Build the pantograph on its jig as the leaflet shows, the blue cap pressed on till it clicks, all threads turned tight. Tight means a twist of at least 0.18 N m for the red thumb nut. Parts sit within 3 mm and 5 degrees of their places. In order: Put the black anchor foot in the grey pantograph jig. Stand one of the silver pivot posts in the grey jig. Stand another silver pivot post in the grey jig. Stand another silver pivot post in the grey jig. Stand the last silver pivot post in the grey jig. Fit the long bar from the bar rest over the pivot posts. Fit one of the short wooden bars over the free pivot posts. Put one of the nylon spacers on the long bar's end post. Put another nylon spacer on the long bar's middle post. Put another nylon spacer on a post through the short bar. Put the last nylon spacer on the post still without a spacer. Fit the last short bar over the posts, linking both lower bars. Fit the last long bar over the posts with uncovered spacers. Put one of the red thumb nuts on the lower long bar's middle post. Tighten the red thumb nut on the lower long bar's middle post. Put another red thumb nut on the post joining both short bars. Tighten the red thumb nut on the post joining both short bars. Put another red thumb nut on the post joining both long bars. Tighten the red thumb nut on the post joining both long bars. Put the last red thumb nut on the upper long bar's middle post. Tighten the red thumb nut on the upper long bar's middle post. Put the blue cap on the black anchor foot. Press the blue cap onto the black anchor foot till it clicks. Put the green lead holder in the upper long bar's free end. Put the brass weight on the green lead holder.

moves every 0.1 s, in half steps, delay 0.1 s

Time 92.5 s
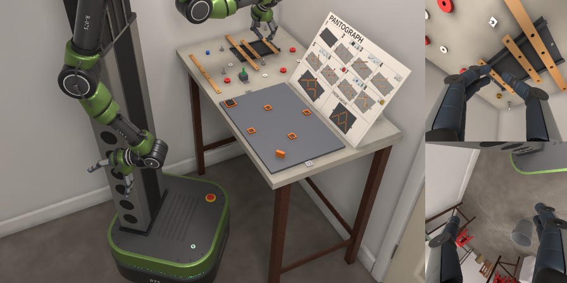C543 R397786508447584503581552472126t500425646i512574647m488574647e401672502 L540744673516598511407511535017t500518646i512483647m488483646e476679614

L515498649506466496500
L513498650504466496500
L513498650504468494500
L511502644504468494500
L508514618506474496500
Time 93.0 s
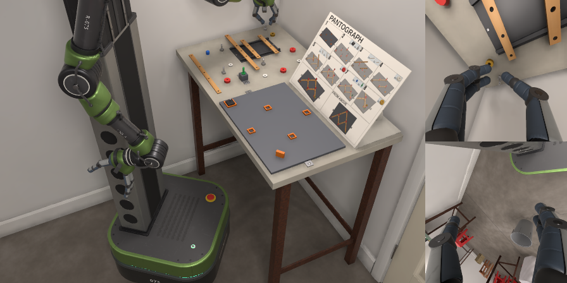C543 R397786508447584503581552472126t500425646i512574647m488574647e401672502 L544744707516597518402514510017t500518646i512483647m488483646e493672635

L504526586504480496500
L502522546
hold
L500500502
hold
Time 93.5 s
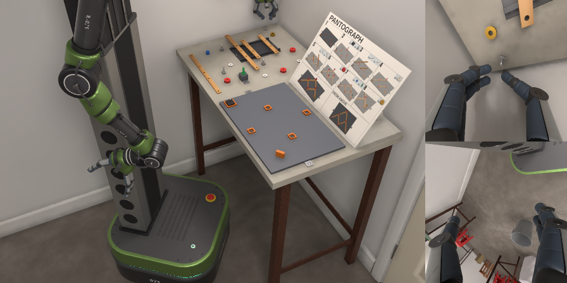C543 R397786508447584503581552472126t500425646i512574647m488574647e401672502 L545748718516597520401516502017t500518646i512483647m488483646e499666645

hold
L496516500
L494532502
L494540504
L496538502
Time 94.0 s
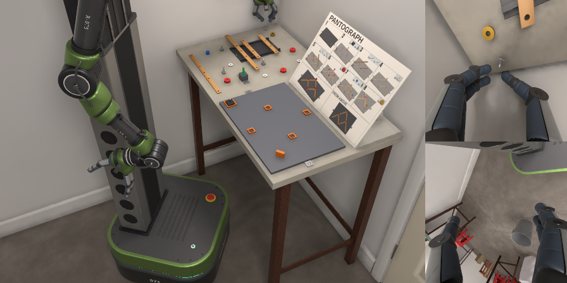C543 R397786508447584503581552472126t500425646i512574647m488574647e401672502 L544753719516597521401516502017t500518646i512483647m488483646e500664647

L496530500
L496522498
L496514498
L498508498
hold
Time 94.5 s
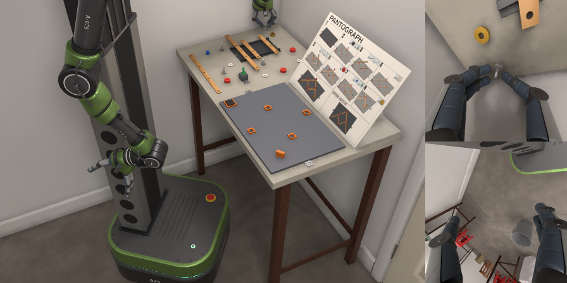C543 R397786508447584503581552472126t500425646i512574647m488574647e401672502 L544758719516597521401516502017t500518646i512483647m488483646e502662649

hold
hold
Lt500496500i500505500m500503500
Lt500495500m500504500
Lt500495500i500505500
Lt500495500i500506500m500504500
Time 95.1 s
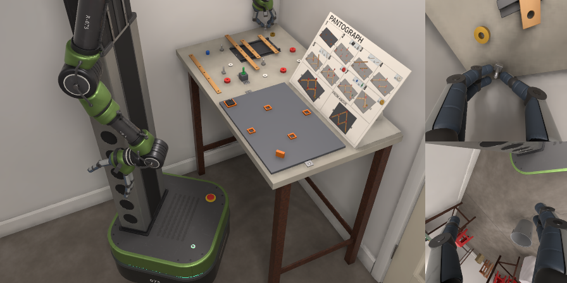C543 R397786508447584503581552472126t500425646i512574647m488574647e401672502 L544758719516597521401516502009t500514646i512488647m488486646e502662649

Lt500495500i500506500m500504500
Lt500495500i500506500m500504500
Lt500495500i500505500m500504500
Lt500499500i500501500m500504501
Li500501499m500504500
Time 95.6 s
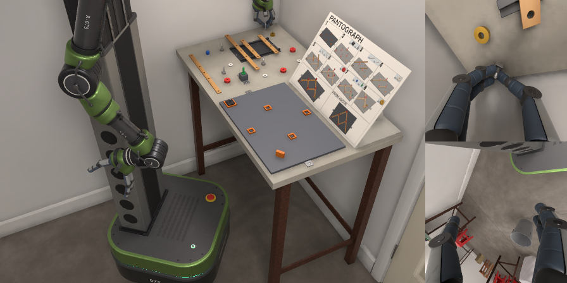C543 R397786508447584503581552472126t500425646i512574647m488574647e401672502 L544758719516597521401516502000t500509646i512492648m488491646e502662650

Lt500498499i500503499m500502500
Lt500494498i500506498m500502499
Lm500501499
hold
L498494498
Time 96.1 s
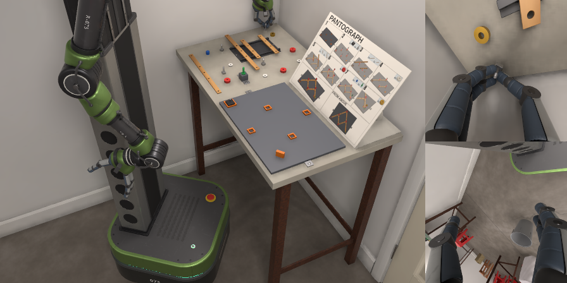C543 R397786508447584503581552472126t500425646i512574647m488574647e401672502 L544758719516597521401516502000t500507646i512492648m488494646e502662650

L498488498
L498478498
L498468500
L498460498
L498456498
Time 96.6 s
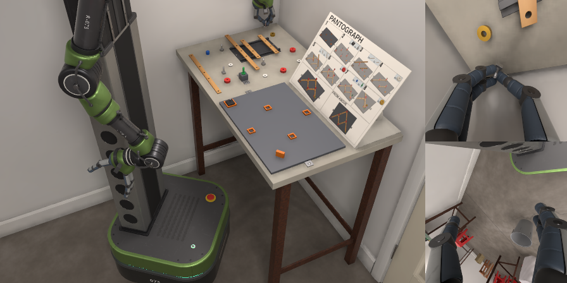C543 R397786508447584503581552472126t500425646i512574647m488574647e401672502 L544754719516597520401516502000t500507646i512492648m488494646e500664647

L500458498
L498464498
L500476498
hold
L498496498
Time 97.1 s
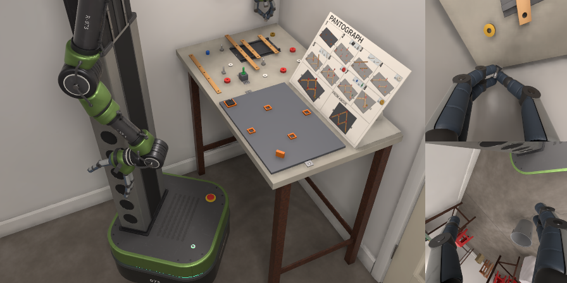C543 R397786508447584503581552472126t500425646i512574647m488574647e401672502 L544747719516597521401516502000t500507646i512492648m488494646e498666645

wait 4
L498496498
hold
hold
hold
L499482474500508504500
L499470444500520508500
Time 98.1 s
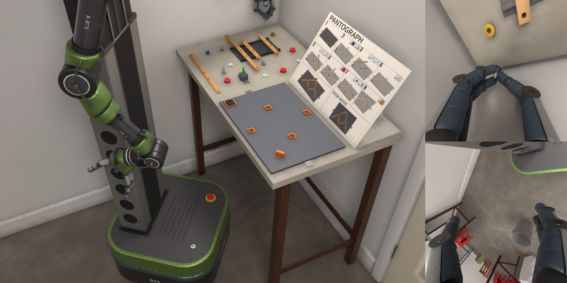C543 R397786508447584503581552472126t500425646i512574647m488574647e401672502 L544746718516597520401515503000t500507646i512492648m488494646e497666644

L499472402501538514500
L498484372499552518500
L499494352497562522500
L499498346495564522500
L499500346495564520500
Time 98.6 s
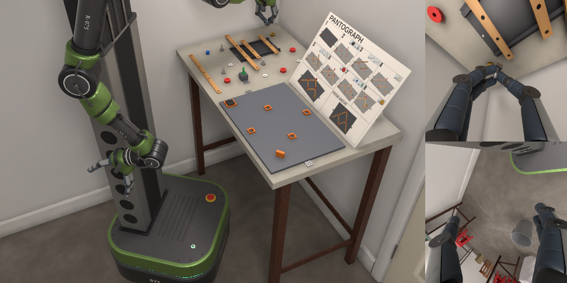C543 R397786508447584503581552472126t500425646i512574647m488574647e401672502 L544743691509599515408502540000t500507646i512492648m488494646e487676624

L499500348493564518500
L499500348493566518500
L499500350491566516500
L499502348489564517500
L499500350489564515500
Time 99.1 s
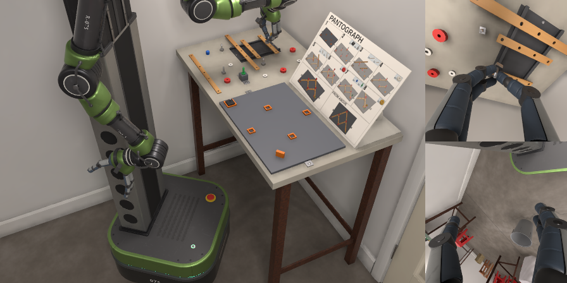C543 R397786508447584503581552472126t500425646i512574647m488574647e401672502 L543743657500600507440494580000t500507646i512492648m488494646e473679610

L501500348487564515500
L501500348485566513500
L501502348482566511500
L501502348482564511500
L501502348480564509500
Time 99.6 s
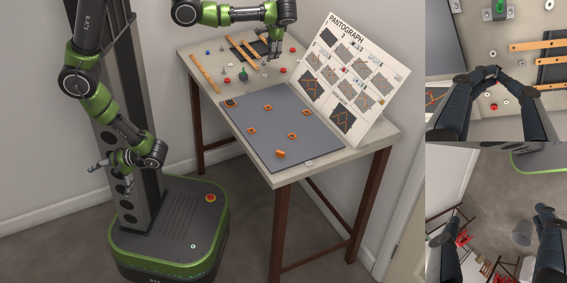C543 R397786508447584503581552472126t500425646i512574647m488574647e401672502 L543743622491600500487499599000t500507646i512492648m488494646e464680608

L503500348480564509500
L503500348478564507500
L503502348478564507500
L501502346476564505500t500497499i500507497
L501504350474562505500
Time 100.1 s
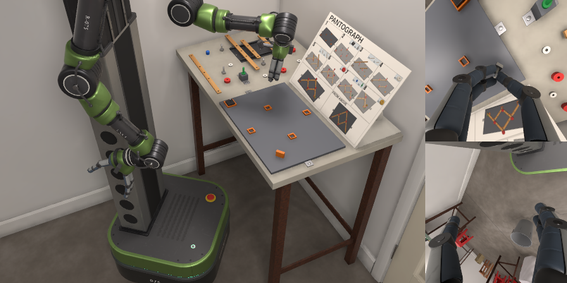C543 R397786508447584503581552472126t500425646i512574647m488574647e401672502 L542743588482598492535514593000t500507646i512492648m488494646e466680608

L502520372478552503500
L501536402482540503500
L503540442488522501500
L503534474
L502520494
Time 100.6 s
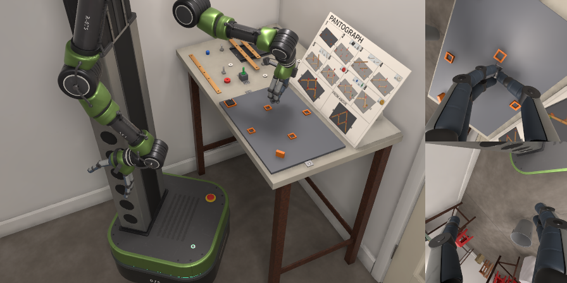C543 R397786508447584503581552472126t500425646i512574647m488574647e401672502 L542750568477597487559524577000t500508646i512493647m488494646e471679605

hold
hold
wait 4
L500500502
hold
hold
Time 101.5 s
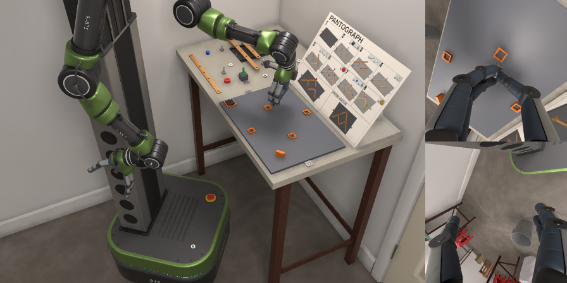C543 R397786508447584503581552472126t500425646i512574647m488574647e401672502 L543751568478597486559524577000t500508646i512493647m488494646e471679605

L484506511498502500500
L473514519
L471518521
L479516515500502500500
L490514506
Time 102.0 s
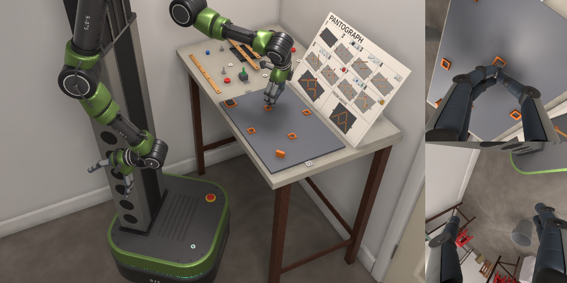C543 R397786508447585503581552472126t500425646i512574647m488574647e401672502 L538754571477596486560525576000t500508646i512493647m488494646e467680607

L496512502
L502508500
L504502498
L506500498
L504500500500500498500
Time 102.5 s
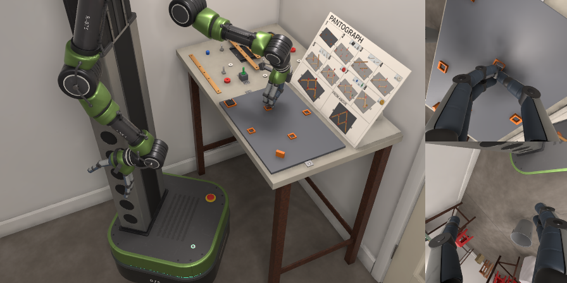C543 R397786508447584503581552472126t500425646i512574647m488574647e401672502 L539755571477596486560525576000t500508646i512493647m488494646e467679607

L498502502495500486500
L492504504491500472500
L484506505486500463500
L482506507486500463500
L486506507489500474500
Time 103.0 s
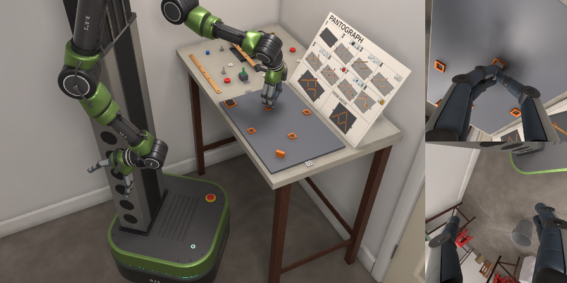C543 R397786508447585503581552472126t500425646i512574647m488574647e401672502 L537756571496598480564518575000t500507646i512492648m488494646e457679613

hold
L498504504498500496500
hold
hold
L500502500
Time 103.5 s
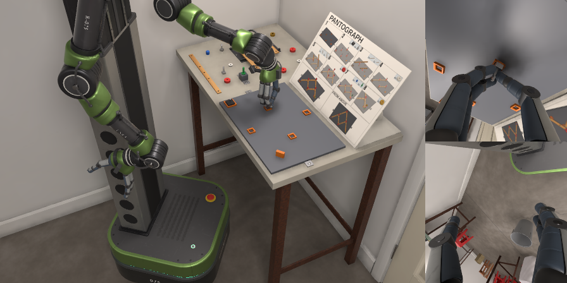C543 R397786508447585503581552472126t500425646i512574647m488574647e401672502 L537756572501597477565517574000t500507646i512492647m488494646e454678615

L502500500
L504500496500504500500
L504500494500508500500
hold
L502500496
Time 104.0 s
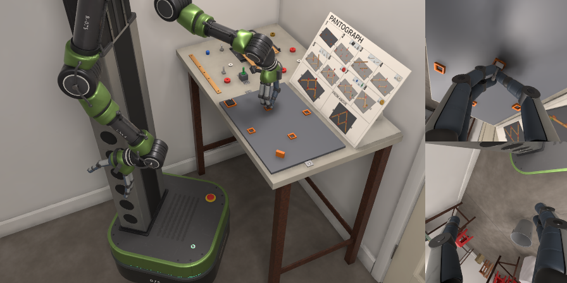C543 R397786508447585503581552472126t500425646i512574647m488574647e401672502 L537756571500597477567517572000t500507646i512492647m488494646e454679615

hold
hold
hold
L498500504488500495500
L498502508475500489500
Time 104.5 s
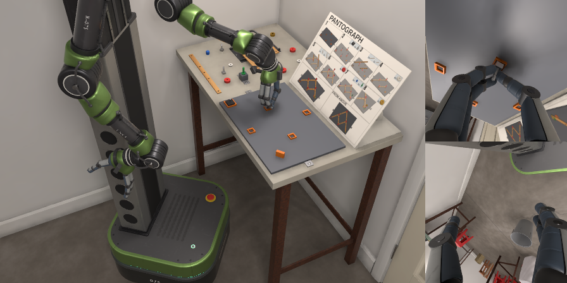C543 R397786508447585503581552472126t500425646i512574647m488574647e401672502 L538756571501597475568518571000t500507646i512492647m488494646e454678615

L496504510467500486500
L496504510465500484500
L496506510473500485500
L496506508481500489500
L498506504
